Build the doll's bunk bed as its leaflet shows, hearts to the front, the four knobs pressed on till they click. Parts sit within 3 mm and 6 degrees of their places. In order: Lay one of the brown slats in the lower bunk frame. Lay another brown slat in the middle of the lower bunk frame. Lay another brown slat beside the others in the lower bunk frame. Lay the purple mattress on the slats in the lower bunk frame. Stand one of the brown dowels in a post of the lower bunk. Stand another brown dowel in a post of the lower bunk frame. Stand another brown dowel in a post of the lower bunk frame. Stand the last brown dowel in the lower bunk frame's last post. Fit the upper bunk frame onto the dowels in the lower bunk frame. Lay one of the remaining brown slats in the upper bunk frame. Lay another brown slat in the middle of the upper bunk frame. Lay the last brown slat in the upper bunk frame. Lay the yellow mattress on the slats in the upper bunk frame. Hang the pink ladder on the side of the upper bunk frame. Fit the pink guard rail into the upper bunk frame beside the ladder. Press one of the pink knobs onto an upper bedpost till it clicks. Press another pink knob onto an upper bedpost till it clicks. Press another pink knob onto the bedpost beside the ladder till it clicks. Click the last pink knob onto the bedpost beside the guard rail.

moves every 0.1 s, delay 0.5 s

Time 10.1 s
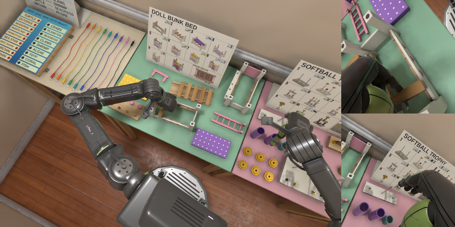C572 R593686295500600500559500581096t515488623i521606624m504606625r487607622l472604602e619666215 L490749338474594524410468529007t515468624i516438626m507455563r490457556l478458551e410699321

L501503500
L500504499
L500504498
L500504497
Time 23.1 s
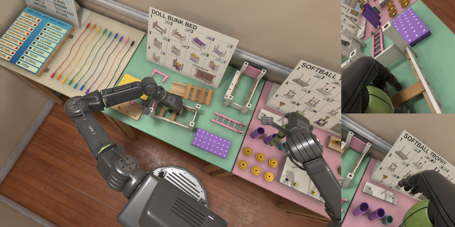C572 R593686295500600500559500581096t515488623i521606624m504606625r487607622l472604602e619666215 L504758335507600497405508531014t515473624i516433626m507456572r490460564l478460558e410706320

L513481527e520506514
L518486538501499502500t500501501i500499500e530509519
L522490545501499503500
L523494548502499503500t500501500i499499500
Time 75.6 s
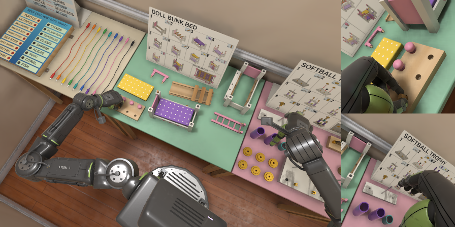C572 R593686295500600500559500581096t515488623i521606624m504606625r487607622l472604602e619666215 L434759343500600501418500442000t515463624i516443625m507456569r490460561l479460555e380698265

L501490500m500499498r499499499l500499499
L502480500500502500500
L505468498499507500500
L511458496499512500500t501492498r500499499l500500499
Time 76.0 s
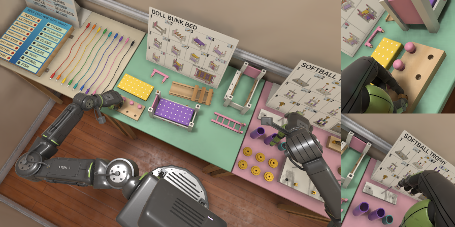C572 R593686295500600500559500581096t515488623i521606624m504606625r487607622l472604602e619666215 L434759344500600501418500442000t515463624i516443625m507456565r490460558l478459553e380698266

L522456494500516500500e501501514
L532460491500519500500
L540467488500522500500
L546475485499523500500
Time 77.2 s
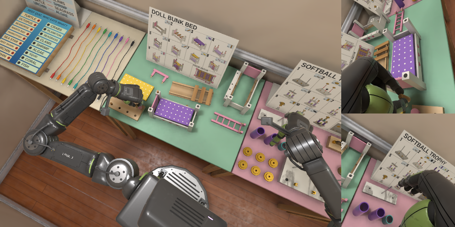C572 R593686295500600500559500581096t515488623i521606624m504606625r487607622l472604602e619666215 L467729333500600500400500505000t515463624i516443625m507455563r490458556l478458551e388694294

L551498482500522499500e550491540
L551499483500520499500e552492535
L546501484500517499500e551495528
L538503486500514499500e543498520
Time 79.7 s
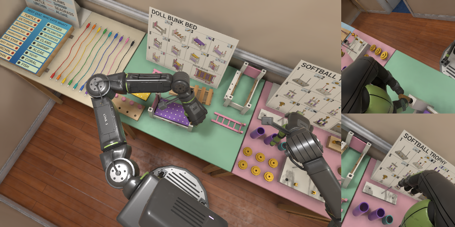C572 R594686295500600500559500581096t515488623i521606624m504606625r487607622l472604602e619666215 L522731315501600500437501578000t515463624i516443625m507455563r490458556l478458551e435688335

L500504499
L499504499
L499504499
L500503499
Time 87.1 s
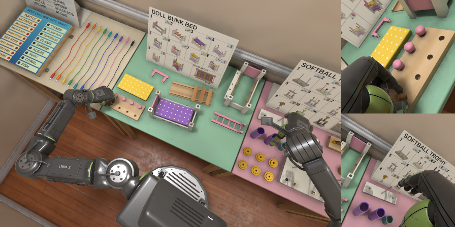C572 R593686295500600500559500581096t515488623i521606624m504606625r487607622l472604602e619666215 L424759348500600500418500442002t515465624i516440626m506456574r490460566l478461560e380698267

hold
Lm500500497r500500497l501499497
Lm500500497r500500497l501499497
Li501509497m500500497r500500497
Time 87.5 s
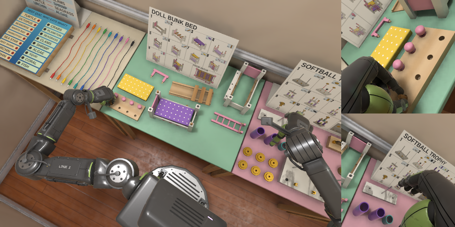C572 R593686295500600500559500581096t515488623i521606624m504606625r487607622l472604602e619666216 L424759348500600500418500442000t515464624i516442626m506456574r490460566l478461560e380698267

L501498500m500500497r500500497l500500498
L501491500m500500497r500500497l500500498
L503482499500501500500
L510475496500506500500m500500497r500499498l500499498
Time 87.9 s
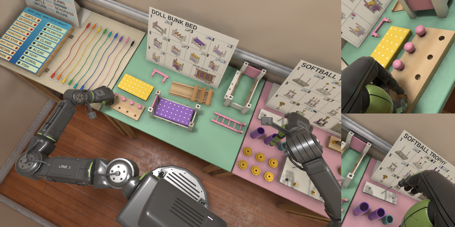C572 R593686295500600500559500581096t515488623i521606624m504606625r487607622l472604602e619666216 L424759348500600500418500442000t515463624i516443626m506456570r490460562l479460556e380698267

L520471494500512500500
L531470492500517500500t501491497m500500497r500499498
L539471489499521500500
L543473488499525500500m500499498r499499499l500499499e504500527
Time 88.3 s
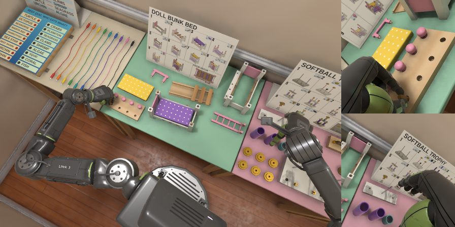C572 R593686295500600500559500581096t515488623i521606624m504606625r487607622l472604602e619666216 L424755348500600500418500443000t515463624i516443626m507456567r490460559l479460553e380697266

L545475487500526500500e507503532
L546476487500527500500
L546477487500526500500r500498499
L546480487500525499500
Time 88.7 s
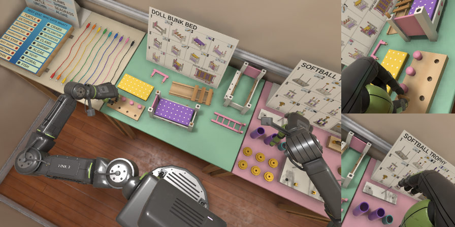C572 R593686295500600500559500581096t515488623i521606624m504606625r487607622l472604602e619666215 L437743345500600500407500464000t515463624i516443626m507456564r490459557l479459552e381696272

L543482487499522499500
L537488489499517500500
L529496491500513500500
L520503493500508499500
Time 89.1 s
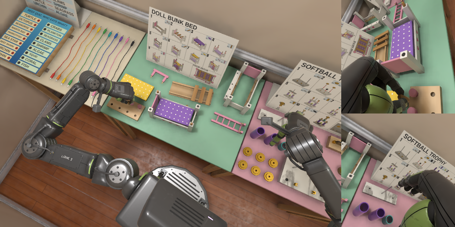C572 R593686295500600500559500581096t515488623i521606624m504606625r487607622l472604602e619666215 L456733339499600501400499504000t515463624i516443626m507455563r490458556l478458551e385695287

L512506495500505499500
L505504497
hold
L500500499
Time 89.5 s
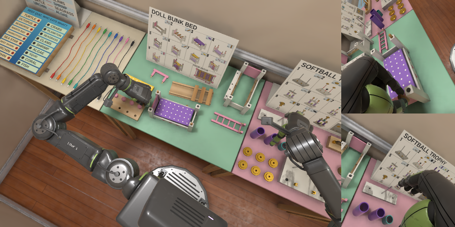C572 R593686295500600500559500581096t515488623i521606624m504606625r487607622l472604602e619666215 L472728334500600500405499532000t515463624i516443626m507455563r490457556l478458551e392693302

hold
hold
L501501499
L502503499
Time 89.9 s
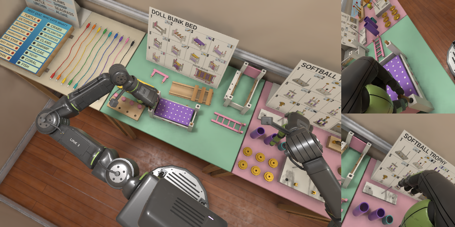C572 R593686296500600500559500581096t515488623i521606624m504606625r487607622l472604602e619666216 L476730333500600500407500536000t515463624i516443626m507455563r490457556l478458551e393692304

L502504499500500499500
L501504498
L500504498
L500504499
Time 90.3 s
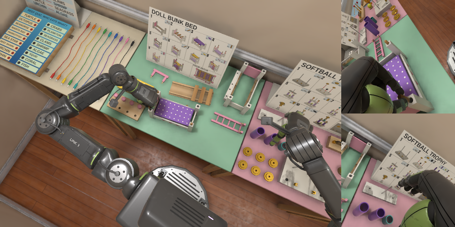C572 R593686295500600500559500581096t515488623i521606624m504606625r487607622l472604602e619666216 L476731333501600500407500536000t515463624i516443626m507455563r490457556l478458551e393692304

L500505499
L500505499
L501504499
L501504499
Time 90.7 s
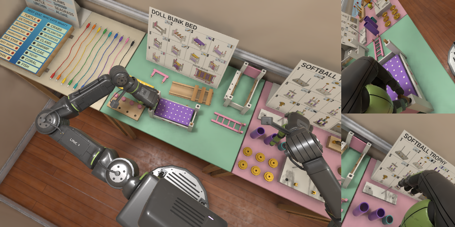C572 R593686295500600500559500581096t515488623i521606624m504606625r487607622l472604602e619666216 L476733333501600500407501536000t515463624i516443626m507455563r490457556l478458551e393692303

L500503499
hold
hold
Lt501493498i501508497
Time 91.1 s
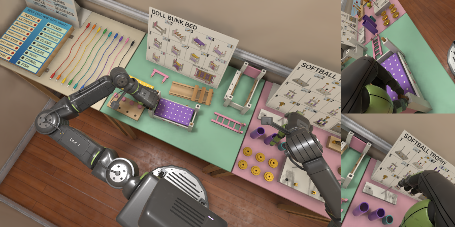C572 R593686295500600500559500581096t515488623i521606624m504606625r487607622l472604602e619666216 L476735333501600500407501536000t515463624i516443626m507455563r490457556l478458551e393692303

Lt501497499i501504499
Lt500501500i500499500
Lt500502500i500497500
Lt500504500i499495500
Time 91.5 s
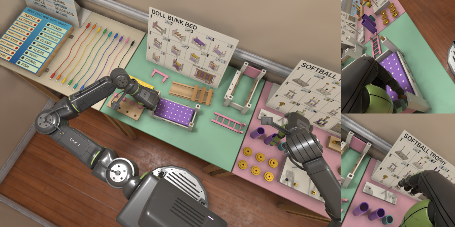C572 R593686295500600500559500581096t515488623i521606624m504606625r487607622l472604602e619666216 L476737333501600500407501536000t515463624i516443626m507455563r490457556l478458551e393692303

Lt500507500i499493500m500500502r500501502l500501501
Lt500505500i499495500m500501507r500502506l501502505
Lm500501505r500501505l500501504
Lm500501507r500501503l500501503
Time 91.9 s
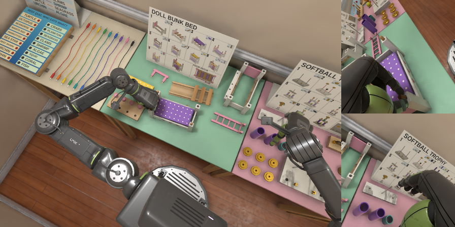C572 R593686295500600500559500581096t515488623i521606624m504606625r487607622l472604602e619666216 L476736333501600500407501536002t515465624i516441626m507455563r490457556l478458551e393692303

Li500501500m499500505r500502504l500500502
Lm499500505
Ll500500502
Lr500500502
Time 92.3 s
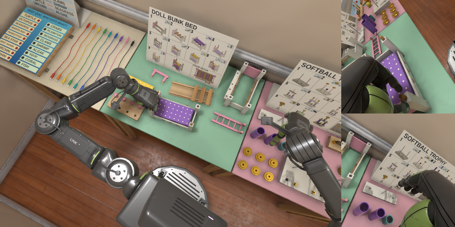C572 R593686295500600500559500581096t515488623i521606624m504606625r487607622l472604602e619666216 L476736333501600500407501536010t515470624i515435626m507456568r490459561l479460555e393692303

Lm500500501l500500502
L502493499r500499501
L502486500r500499501l501500501
L507482502
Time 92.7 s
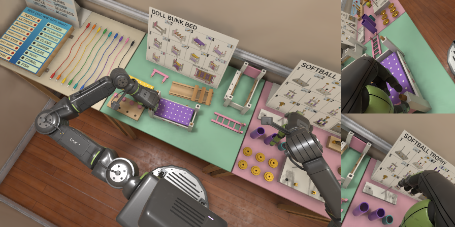C572 R593686295500600500559500581096t515488623i521606624m504606625r487607622l472604602e619666216 L476736333501600500407501536009t515470624i515436626m506456573r490461564l478460557e393692303

L515483505l501501501
L526489510
L535496516500500501500t500502500i500498500
L542503519t500514500i500486500
L546507520t500516500i500484500
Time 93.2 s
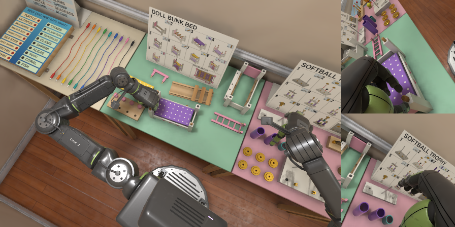C572 R593686295500600500559500581096t515488623i521606624m504606625r487607622l472604602e619666216 L476733334501600500407501536009t515470624i515436626m506457574r490460566l478460559e394692305

L545512519
L542518518e537499525
L534523514
L524527510501499500500
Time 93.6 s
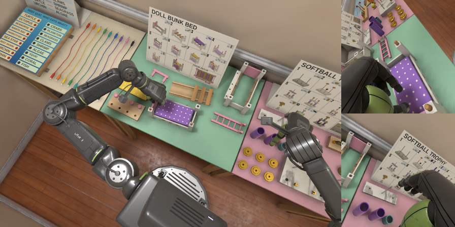C572 R593686295500600500559500581096t515488623i521606624m504606625r487607622l472604602e619666216 L489729339501600500407501536011t515472624i515435626m506456574r490460566l479461560e405691317

L513527505
L505523501
L501513499
L500504499
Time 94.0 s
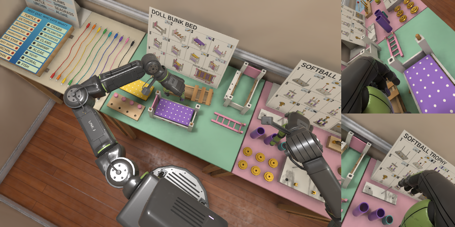C572 R593687296500600500559500581096t515488623i521606624m504606625r487607622l472604602e619666216 L508736348500600499407500536033t515486624i515420626m506456574r490460566l479461560e420691329

hold
hold
hold
hold
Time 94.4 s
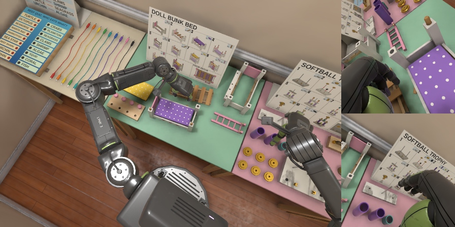C572 R593686296500600500559500581096t515488623i521606624m504606625r487607622l472604602e619666215 L513747350500600499406500535034t515487624i515420626m506456574r490460566l479461560e424694331

L499498499
L499498498
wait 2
L500506499
L500514499500501500500
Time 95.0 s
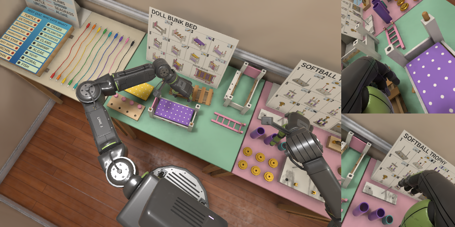C572 R593686296500600500559500581096t515488623i521606624m504606625r487607622l472604602e619666215 L513748350500600500406500535034t515487624i515420626m506456574r490460566l479461560e424694331

L500519498
L500520497
L499515496
L498509493
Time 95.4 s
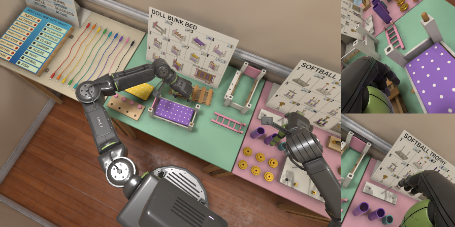C572 R593686295500600500559500581096t515488623i521606624m504606625r487607622l472604602e619666215 L513749350500600500406500535034t515487624i515420626m506456574r490460566l479461560e424694331

L498503490500501500500
L498500489500503500500
L498499488500504500500
L497499487500504500500
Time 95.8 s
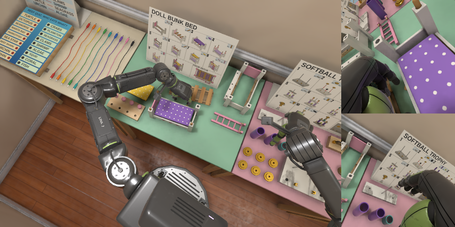C572 R593686296500600500559500581096t515488623i521606624m504606625r487607622l472604602e619666215 L513757349500600500407500536034t515487624i515420626m506456574r490460566l479461560e424697331

L497499487500504500500t501500500e497495499
L498499488500504500500e498497499
L498498488500504500500i500501499e498500499
L498499487500504500500
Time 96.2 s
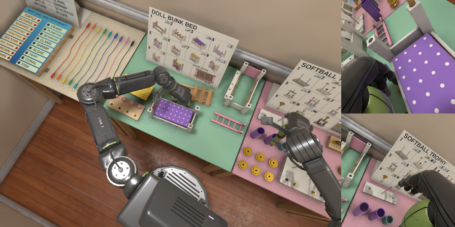C572 R593686296500600500559500581096t515488623i521606624m504606625r487607622l472604602e619666215 L512758345500600500408500539034t514487624i515419626m506456574r490460566l479461560e423697330

L498499488500503500500
L499498491500503500500
L501496497t501500500
L503493502
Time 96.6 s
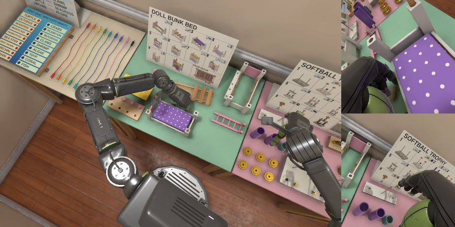C572 R593686296500600500559500581096t515488623i521606624m504606625r487607622l472604602e619666215 L511758340500600500411500545034t514487624i515420625m506456574r490460566l479461560e422696329

L503487504i500499501
L502480502
L501474501
L501471501
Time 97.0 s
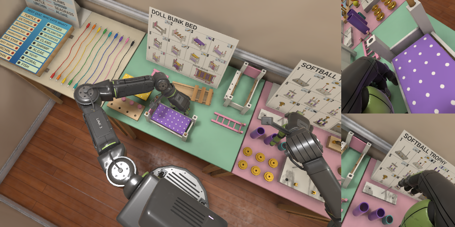C572 R593686295500600500559500581096t515488623i521606624m504606625r487607622l472604602e619666216 L511758337500600500412500548033t515487624i515420625m506456574r490460566l479461560e421696329

L501476500
L501482500
L500491500
hold
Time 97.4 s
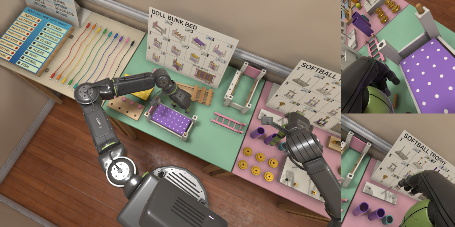C572 R593686296500600500559500581096t515488623i521606624m504606625r487607622l472604602e619666216 L512750338500600500412500548034t515487624i515419626m506456574r490460566l479461560e421695329

L500499499
hold
hold
Lt500503500i500496500
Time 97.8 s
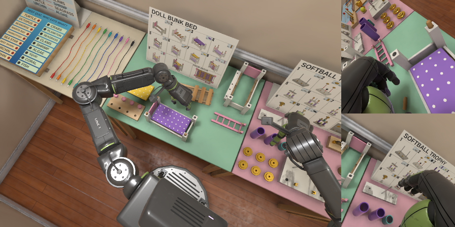C572 R593686295500600500559500581096t515488623i521606624m504606625r487607622l472604602e619666216 L512743339500600500412500548034t515487624i515419626m506456574r490460566l479461560e421693329

Lt500510501i500488501
Lt500519500i500480499
Lt500521499i500481498
Lt500516498i500487497
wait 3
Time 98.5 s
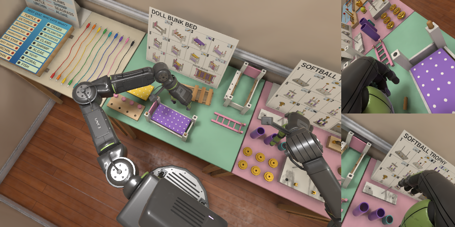C572 R593686295500600500559500581096t515488623i521606624m504606625r487607622l472604602e619666216 L512743339500600500412500548045t515493625i515411627m506456574r490460566l479461560e421693329

L499494499501496500500t500495501i500505501
L498488500501491501500t500484501i500512501
L495484501501485501500t500484500i500511500
L492483503502482501500t500487496
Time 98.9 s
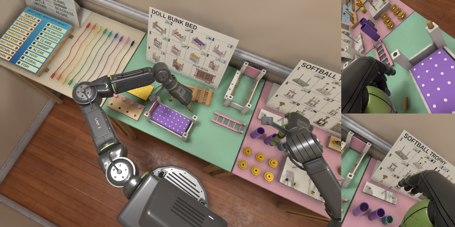C572 R593686295500600500559500581096t515488623i521606624m504606625r487607622l472604602e619666216 L512743339500600500412500548071t515512623i515396624m506456574r490460566l479461560e421693329

L491485503502484501500t500490490i500508489
L493489502501489501500t500489484i501512482e492494494
L496493501501494501500t500490486i501510484
Lt501489492i502509492
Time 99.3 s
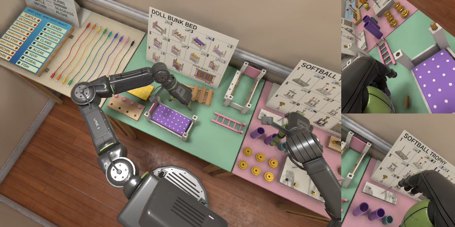C572 R593686296500600500559500581096t515488623i521606624m504606625r487607622l472604602e619666216 L511740339499600500408499540056t515502624i515407627m506456574r490460566l479461560e418692328

L500499499500500500500t501490497i501510498
L500499498t501490500i501509500
Lt500499499i500501499m500500499r500500499l500500499
Lt500501500i500504500m501500500r500500499l500499500
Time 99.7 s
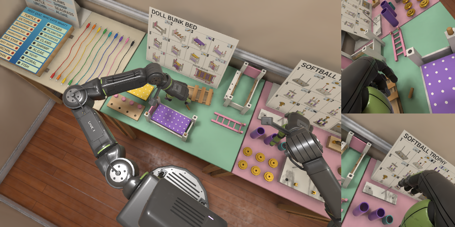C572 R593686295500600500559500581096t515488623i521606624m504606625r487607622l472604602e619666216 L508734341498600502402498520033t516486612i516421612m506456574r490460566l479461560e414689325

R500497499 L500497499t500502500i500501500m501500500l500500501
R500491499e500491499 L500491499t500502499i501505499m500500499r500500499l500500499e500492500
R500484498e500483499 L500484499t500496500i500502500m499500500r500500501l500501500e500483500
R500477498e500478499 L500477499t500499500i500501500r500500501e500478500
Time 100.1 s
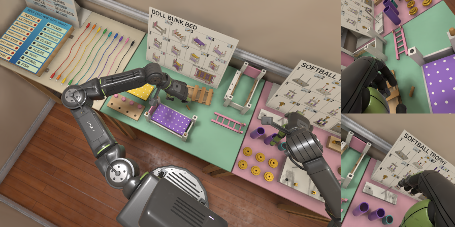C572 R593687296500600500559500581096t515488623i521606624m504606625r487607622l472604602e619666216 L507734341498600502402497519016t517474607i517431608m506456574r490460566l479461560e414689325

R500474498e499477501 L500473499t500496499i500502499m500500499r500500499l500500499e501478500
R500474499e499477501 L500473499t500501500i500501500m500500501r499500500l500499500e501478500
R500476499e499478501 L500476498t500498499i500503499m500500499r500500499l500499499e501479500
R500479499e500480500 L500479498t501497499i501504499m500500497r500500497l501500497e501480500
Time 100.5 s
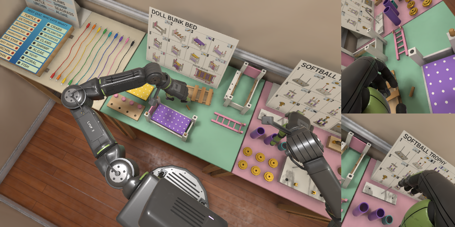C572 R593684296500600500559500581096t515488623i521606624m504606625r487607622l472604602e619662215 L507731341498600502402497519017t517477606i518434607m507456573r490460565l479461559e414686325

R500480498e500481500 L500480499t501498500i500499500m500500501r500500501l501500501e501481500
R500481498e500482500 L500481499t500499500i500501500m500500501r500500501l500500501e501481500
R500482498e500483500 L500482498t500500501i499498501m500500502r500500502l500500502e501482500
R500482498e500483500 L501482498m500500501l500500501e501483501
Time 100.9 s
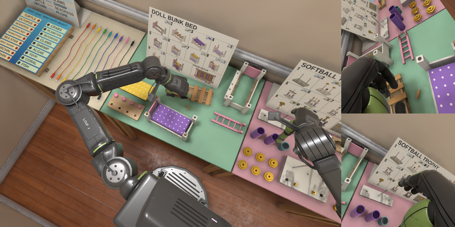C572 R593673296500600500559500581096t515488623i521606624m504606625r487607622l472604602e618652216 L507721341498600502402497519013t517474606i518435607m506457573r490460565l478461559e414676325

R500482498e501483500 L500482499e501483501
R501484499e501483500 L500483499e500481500
R501490499e502487499 L500489499e500485500
hold
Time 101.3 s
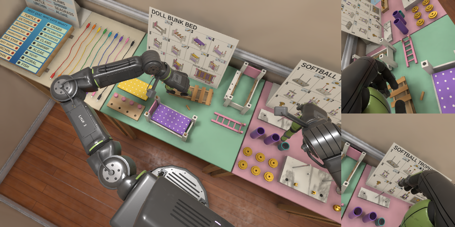C572 R593664296500600500559500581096t515488623i521606624m504606625r487607622l472604602e618644215 L507712341498600502402497519010t517471606i518436607m506457573r490460565l479461559e414668325

hold
hold
hold
hold
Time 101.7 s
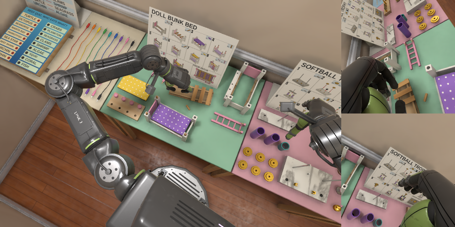C572 R594658296500600500559500581096t515488623i521606624m504606625r487607622l472604602e619637215 L507705341498600502402497519010t517471606i518435607m506457574r490460566l479461560e414660325

B500500496
B500500483
B500499465
B500499451
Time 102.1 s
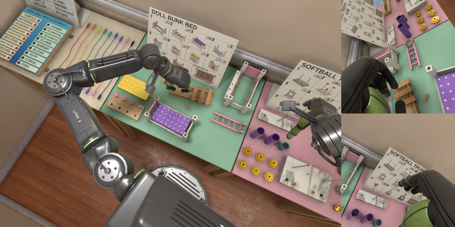C572 R594658296500600500559500581096t515488623i521606624m504606625r487607622l472604602e619637215 L507705341498600502402497519010t517471606i518435607m506457574r490460566l479461560e414660325

B499499446
B499499450
B500499462
B500500480
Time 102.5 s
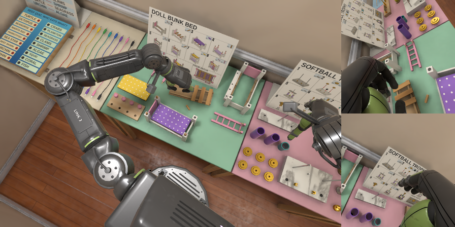C572 R596657292500600500562500579096t515488623i521606624m504606625r487607622l472604602e619636209 L511705341498600502403498522010t517471606i518435607m506457574r490460566l479461560e420660329

hold
hold
hold
hold
